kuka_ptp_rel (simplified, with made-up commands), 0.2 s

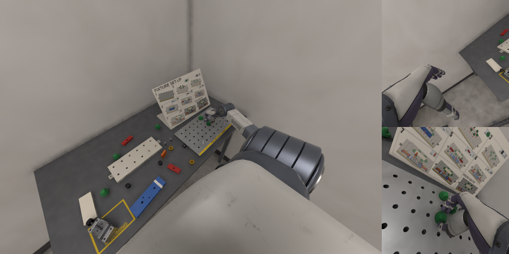R joints -10 42 19 82 47 -49 -6, 449 -584 41, 1 0 -100, 97 -25 1, 30, tips 15 24 124, 24 69 125, 6 70 125, -10 40 66, -22 40 59. L joints -33 71 82 117 89 -103 9, 332 511 484, 0 0 -100, -100 0 0, 96, tips 15 12 123, 21 -106 124, 4 -106 125, -13 -107 122, -28 -104 102. Torso joints 875. Base. Head -45 50. Camera 105 -54 722, 45 -45 -77, -71 -71 0

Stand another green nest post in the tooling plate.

R: PTP_REL {A1 -1.03, A2 1.10, A3 1.40, A4 3.24, A5 -0.05, A6 -2.57, A7 1.99}
R: GRIP(30.5)
R: SET_little({little_x 0.9, little_y -1.1, little_z 0.7})
